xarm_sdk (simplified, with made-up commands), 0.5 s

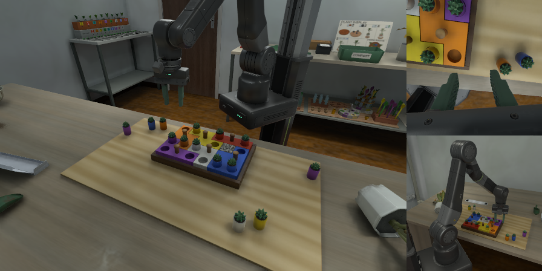R 477 48 150, 1 1 -100, 75 -66 0, 44. Base. Camera 715 707 454, -40 -74 -54, -88 48 0
arm.set_servo_cartesian([476.5, 48.4, 149.6, -180.0, -0.5, 48.7])
arm.set_gripper_position(337)
base.move(0.0, 0.0, 0.0)

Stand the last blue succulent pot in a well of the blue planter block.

arm.set_servo_cartesian([537.1, -28.1, 120.5, -179.8, -0.2, 20.5])
